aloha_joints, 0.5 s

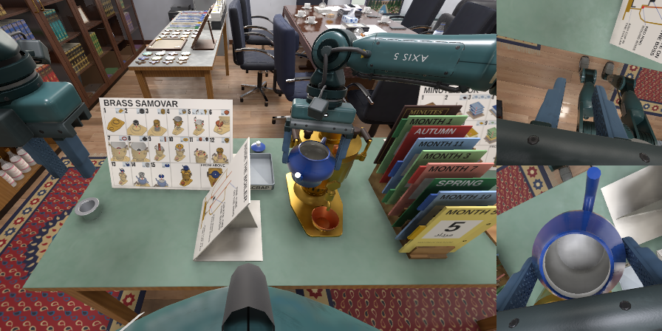R joints 103 31 -104 87 -65 89 64, 460 -134 281, -24 5 -97, 18 98 0, 98. L joints 113 66 -88 125 -70 103 -119, 342 257 377, 1 0 -100, 0 -100 0, 32. Torso joints 479. Base. Head 0 45. Camera 111 0 610, 71 0 -70, 0 -100 0
[1.965, 1.150, -1.538, 2.175, -1.216, 1.791, -2.074, 0.29, 1.804, 0.546, -1.819, 1.526, -1.142, 1.562, 1.114, 0.89, 0.479, 0.000, 0.000, 0.000, 0.000, 0.780]

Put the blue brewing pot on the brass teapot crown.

[1.965, 1.151, -1.538, 2.176, -1.216, 1.791, -2.074, 0.29, 1.908, 0.545, -1.783, 1.292, -1.048, 1.686, 1.286, 0.80, 0.479, 0.000, 0.000, 0.000, 0.003, 0.780]
